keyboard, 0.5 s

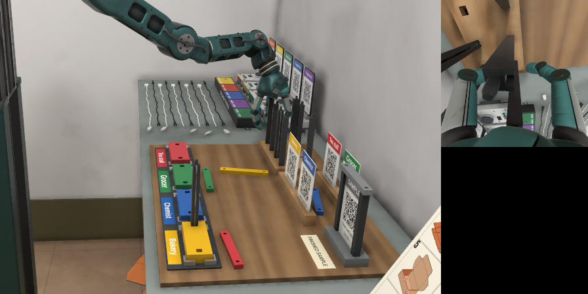R 174 538 1595, 0 100 0, -87 0 49, 48, tips 0 -31 153, 28 16 153, -29 17 153. Base. Camera 633, 2 36 93, 100 -5 0

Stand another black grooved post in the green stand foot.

> d1 f7 x35 thumb 0 11 0 index -10 -5 0 middle 10 -5 0
